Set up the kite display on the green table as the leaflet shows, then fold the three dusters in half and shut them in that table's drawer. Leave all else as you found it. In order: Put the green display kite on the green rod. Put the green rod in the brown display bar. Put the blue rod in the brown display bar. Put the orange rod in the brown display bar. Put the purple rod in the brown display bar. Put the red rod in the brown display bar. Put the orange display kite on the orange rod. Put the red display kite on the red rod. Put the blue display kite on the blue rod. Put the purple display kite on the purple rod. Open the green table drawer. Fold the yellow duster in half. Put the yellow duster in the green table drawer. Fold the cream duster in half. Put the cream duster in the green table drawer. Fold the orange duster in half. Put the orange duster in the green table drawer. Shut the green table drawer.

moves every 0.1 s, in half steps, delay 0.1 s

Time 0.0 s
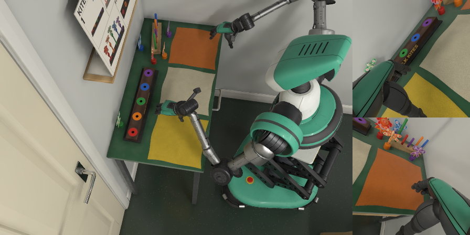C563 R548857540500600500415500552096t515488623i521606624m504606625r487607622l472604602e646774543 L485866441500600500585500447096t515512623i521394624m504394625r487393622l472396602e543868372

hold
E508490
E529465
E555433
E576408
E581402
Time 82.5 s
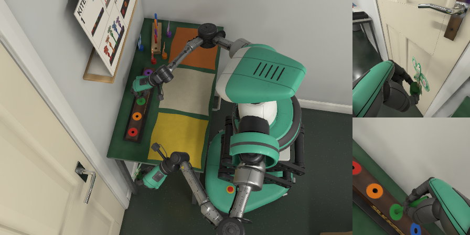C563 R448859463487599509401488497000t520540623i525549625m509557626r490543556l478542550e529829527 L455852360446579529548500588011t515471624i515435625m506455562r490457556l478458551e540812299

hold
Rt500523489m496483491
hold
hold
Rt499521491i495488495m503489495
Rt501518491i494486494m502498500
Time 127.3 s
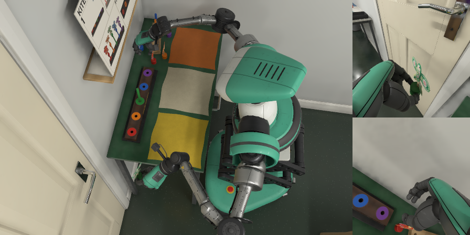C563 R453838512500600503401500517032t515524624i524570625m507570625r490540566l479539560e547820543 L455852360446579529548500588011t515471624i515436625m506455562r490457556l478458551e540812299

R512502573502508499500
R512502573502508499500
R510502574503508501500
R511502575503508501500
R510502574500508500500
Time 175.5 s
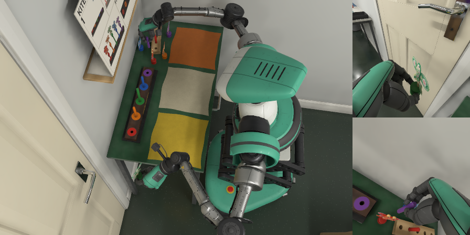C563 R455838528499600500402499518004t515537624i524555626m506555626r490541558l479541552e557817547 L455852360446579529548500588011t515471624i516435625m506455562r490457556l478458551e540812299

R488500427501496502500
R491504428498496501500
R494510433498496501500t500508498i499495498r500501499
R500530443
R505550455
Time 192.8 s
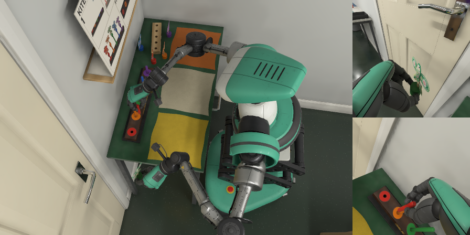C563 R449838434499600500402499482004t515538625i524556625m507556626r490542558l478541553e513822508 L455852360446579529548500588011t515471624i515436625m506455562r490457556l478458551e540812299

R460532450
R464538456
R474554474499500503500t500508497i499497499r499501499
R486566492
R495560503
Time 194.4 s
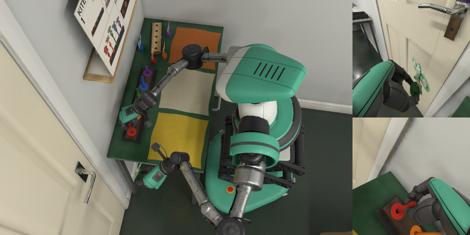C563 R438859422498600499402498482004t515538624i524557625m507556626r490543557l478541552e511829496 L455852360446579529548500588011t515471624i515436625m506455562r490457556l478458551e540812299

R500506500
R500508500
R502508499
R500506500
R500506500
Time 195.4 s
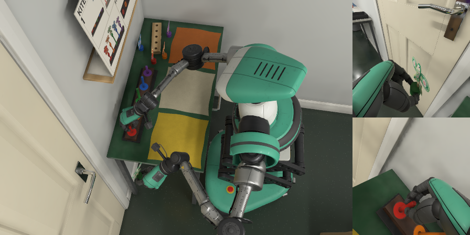C563 R439863422498600499402498482004t515538624i524557625m507556626r490543557l478541552e511830497 L455852360446579529548500588011t515471624i515436625m506455562r490457556l478458551e540812299

R500506500
R500506500
R500508500
R502508499
R502506499
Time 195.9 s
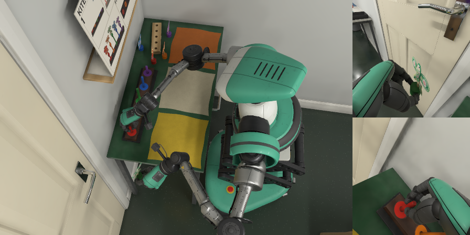C563 R438865422498600499402498482004t515538624i524557625m507556626r490543557l478541552e512831497 L455852360446579529548500588011t515471624i515436625m506455562r490457556l478458551e540812299

R500498500
hold
R500500500
hold
hold
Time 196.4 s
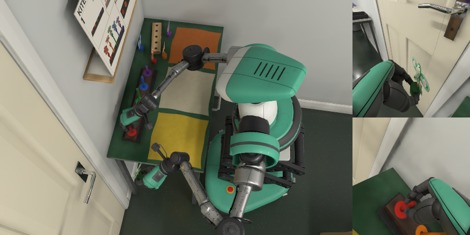C563 R438865422498600499402498482004t515538624i524557625m507556625r490543557l478541552e512831497 L455852360446579529548500588011t515471624i515436625m506455562r490457556l478458551e540812299

hold
Rt500504499i500498500m499497499
Rt500501500i500499500m500499500
Rt500499500i500501500m500501500
Rt500499500i500502500m501502500
Rt500498500i500503500m500503500
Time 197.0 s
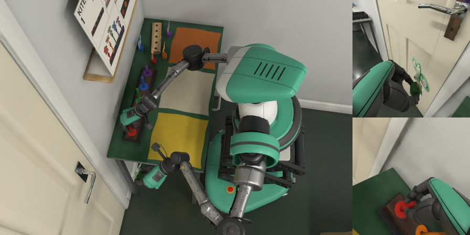C563 R439865422498600499402498482006t515536625i524558626m507557626r490543557l478541552e512831497 L455852360446579529548500588011t515471624i515436625m506455562r490457556l478458551e540812299

Rt500497500i500503500m500503500
Rt500493500i500507500m500508500r500500502l500500502
Rt500490500i500508500m500509500l501498503
Rr501497504l501498503
Rr500499503l500500502
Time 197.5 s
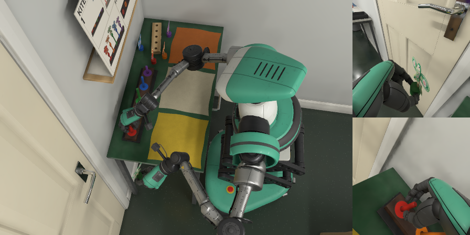C563 R439866422498600499402498482023t515528625i524566626m507566626r490542559l478540555e512831497 L455852360446579529548500588011t515471624i515436625m506455562r490457556l478458551e540812299

Ri499501500l500500502
Rr500500502
Rr500500502l500500502
Rr500500502
Rr500500502l501500502
Rr500500502
hold
Rr500499501
hold
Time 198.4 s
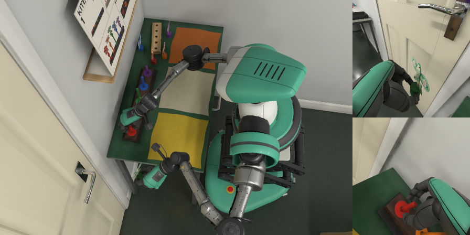C563 R439865422498600499402498482028t515525624i523568626m507568626r490541565l479539559e512831497 L455852360446579529548500588011t515471624i515436625m506455562r490457556l478458551e540812299

R500492500
R500478500
R503460501
R506442501500502500500
R519438505501504502500
R545448508501510502500
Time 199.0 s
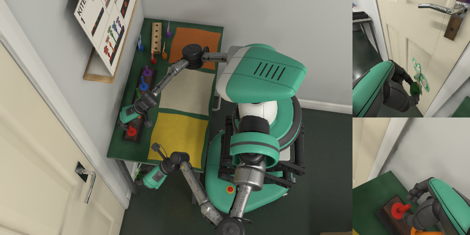C563 R439858422498600499402498482028t515525624i523568626m507568626r490540566l479539559e511828497 L455852360446579529548500588011t515471624i515436625m506455562r490457556l478458551e540812299

R565464514501516502500
R573472516500518504500e509494530
R569476524499520506500
R554484542494524506500
R541494559490528506500
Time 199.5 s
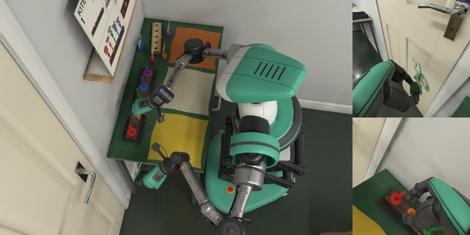C563 R452848425494600499400494494028t515525624i523568626m507568626r490540566l479539559e513826504 L455852360446579530548500588011t515471624i515436625m506455562r490457556l478458551e540812299

R534500571488530507500
R532500574487530510500
R532500574487530510500e545512562
R532502574487532510500e547510561
R530502575486532511500e551510556
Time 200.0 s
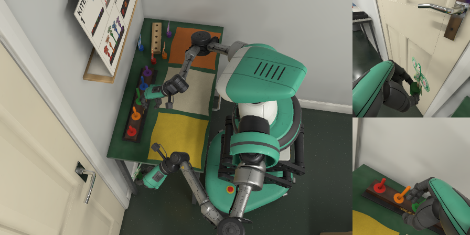C563 R463847443484598491404486523028t515525624i523568626m507568626r490540566l479539559e522830519 L455852360446579530548500588011t515471624i515436625m506455562r490457556l478458551e540812299

R530502575486530511500e554510554
R530502575487530510500e557504552
R531502573487530510500e558502549
R531500573487530510500e562498547
R531502573487530510500e565494545
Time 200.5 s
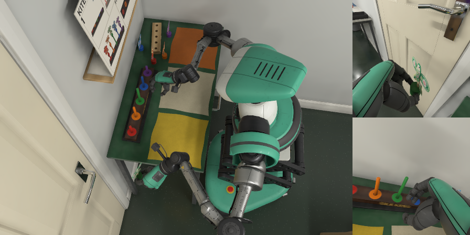C563 R471847463470594485416481551028t515525624i523568626m507568626r490540566l479539559e537832533 L455852360446579530548500588011t515471624i515436625m506455562r490457556l478458551e540812299

R529504574486532511500e568488542
R523506564487528510500
R510504536
hold
hold
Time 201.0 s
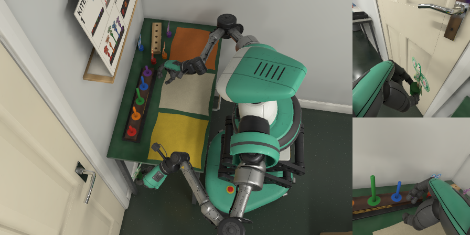C563 R477847479458589483432482571028t515525624i523568626m507568626r490540566l479539559e553830543 L455852360446579529548500588011t515471624i515436625m506455562r490457556l478458551e540812299

R500500500
hold
R501500502500502500500
R500500500
hold
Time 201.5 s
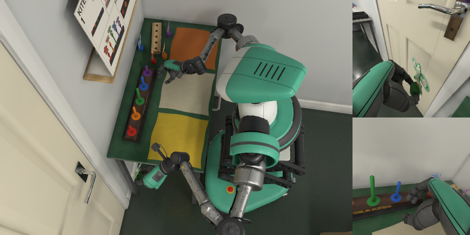C563 R476848479459589483432482571028t515525624i523568626m507568626r490540566l479539559e552830543 L455852360446579529548500588011t515471624i515436625m506455562r490457556l478458551e540812299

Ri500501500
Rt500493501i499509502m499493495
Rt500481502i497522502m498481481
Rt500470500i494529500m499478464
Rt501470497i494527496m501485461
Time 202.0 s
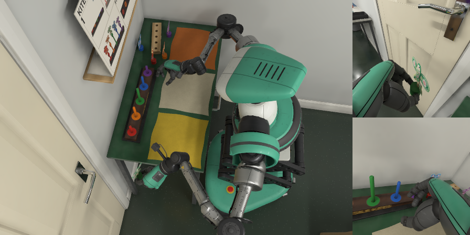C563 R476848479459590484432482571041t514513626i522584628m505554613r490540566l479539559e552830542 L455852360446579529548500588011t515471624i515436625m506455562r490457556l478458551e540812299

Ri495516496m501495471
Rm501498485
hold
Rm500499497
hold
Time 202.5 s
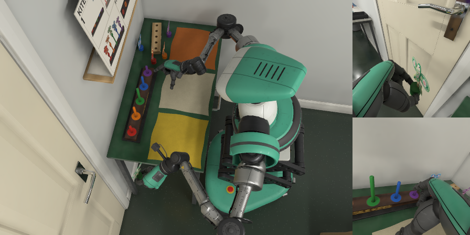C563 R476848479459590484432482571071t515488623i516605624m506543576r490540566l479539559e552830542 L455852360446579529548500588011t515471624i515436625m506455562r490457556l478458551e540812299

hold
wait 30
R497500514498504501500t500508502i500498501
R494500532495508503500t500514502i500492502
R491500550493514507500t500516501i500489501
R488500564491518508500t499512500i499487501
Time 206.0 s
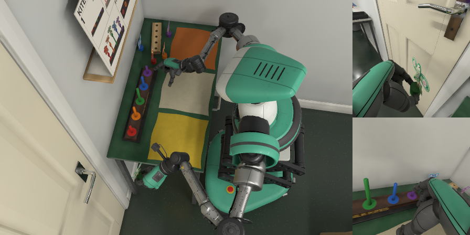C563 R475848483457588483435482574059t516498625i516600625m506543574r490540566l479539559e555829544 L455852360446579530548500588011t515471624i515436625m506455562r490457556l478458551e540812299

R486502569491520508500t499510500i499489500
R485502570491522508500i500489500
R484502569491522508500t500507500i500490500
R488502568491522508500i500496500
R502504569491522508500i500496500
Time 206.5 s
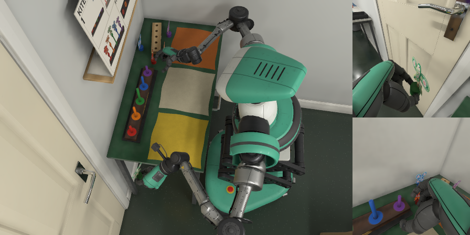C563 R471848502447584485452485586036t515512625i515582626m506543574r490540566l479539559e566823548 L455852360446579529548500588011t515471624i515436625m506455562r490457556l478458551e540812299

R519504568489522509500t500503500i500497500
R526504566489522509500t500501500
R528506565490524511500t501506499i501492499m500500497r500501498l500500498
R526506566490524511500t500501500i500498500m500501500r500501500l500500501
R527506568491522508500i500501500m500500501r500500501l500500501
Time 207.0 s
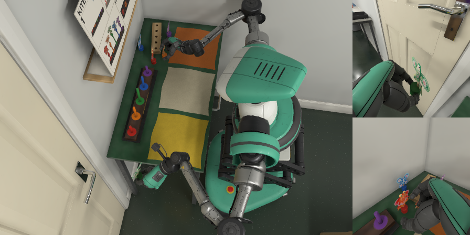C563 R475849518438578488470490595030t515515624i515577626m506543574r490540565l479539559e580812551 L455852360446579529548500588011t515471624i515436625m506455562r490457556l478458551e540812299

R527506568490522506500
R527510563489522509500t500499500
R527530544491520508500
R527552525494514506500e510498496
R522566512497510502500
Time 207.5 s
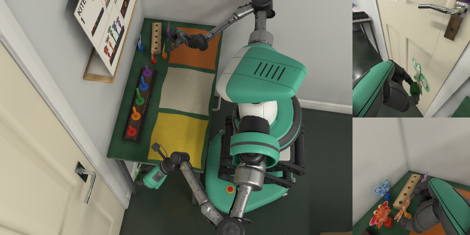C563 R482855535431572495491498600030t515515624i515578626m506543574r490540566l479539560e590799549 L455852360446579529548500588011t515471624i515436625m506455562r490457556l478458551e540812299

R515564509497508502500
R510554505
R504540502
R502522499 Lt501487497i502511497
hold
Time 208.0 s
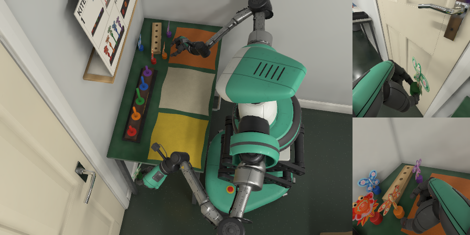C563 R485868536429571496495500600030t515515624i515578626m506543574r490540566l479539560e589803550 L455852360446579529548500588011t515471624i515436625m506455562r490457556l478458551e540812299

hold
hold
L499496514
L497490530500498500500
L493486546
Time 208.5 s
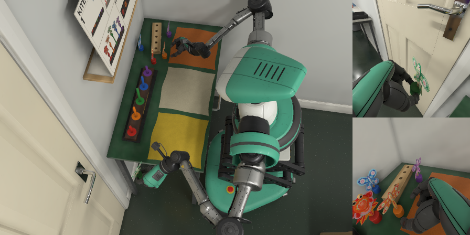C563 R485869536429571496495500600030t515515624i515578626m506543574r490540566l479539560e588803550 L455852362446579529548500588011t515471624i515435625m506455562r490457556l478458551e539812299

L490482560500496500500
L491480566
L493480568500496500500
L491480566e433500551
L491480566500496500500e435496554
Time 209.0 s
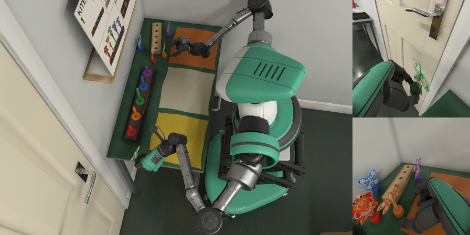C563 R485869536429571496495500600030t515515624i515578626m506543574r490540566l479539560e588804550 L452847378445579528545500589011t515471624i515435625m506455562r490457556l478458551e522815308

L491480566
L491482566500498500500
L490478567501498502500
L491480566501496502500
L499486567500496500500e456496567
